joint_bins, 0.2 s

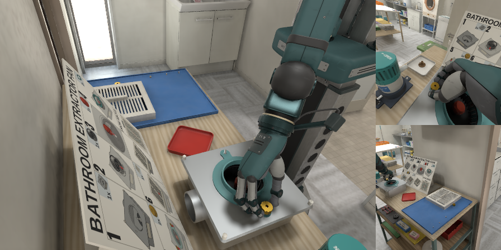R joints -35 45 99 -6 42, 574 397 100, -7 45 -89, 100 4 -5, 25, tips 16 26 125, 20 65 125, 4 67 125. Torso joints 713. Base. Camera 837 544 496, -38 -67 -64, -89 45 5

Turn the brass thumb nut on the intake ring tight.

125 130 113 151 43 72 128 128 128 128 128 128 128 128 128 128 128 128 128
